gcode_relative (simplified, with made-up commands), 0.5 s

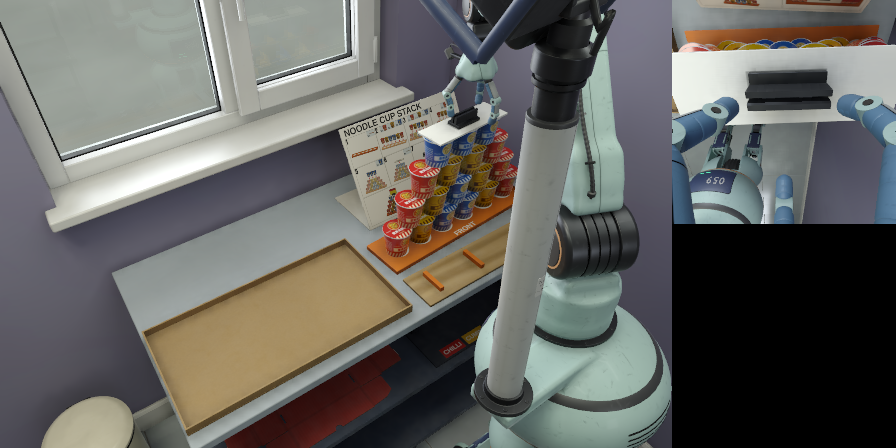R 478 -233 378, -2 -2 -100, -48 -88 2, 97, tips 0 -51 147, 49 30 147, -53 31 147. Base. Camera -333 659 1014, 65 -39 -65, -55 -84 -4

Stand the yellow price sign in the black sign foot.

G91 G1 X0.0 Y-0.4 Z25.1 A0.0 B0.0 C0.0 S101.8
M100 (thumb) 0.0 1.1 0.2
M100 (index) -3.0 -1.9 0.1
M100 (middle) 5.5 -4.4 0.1
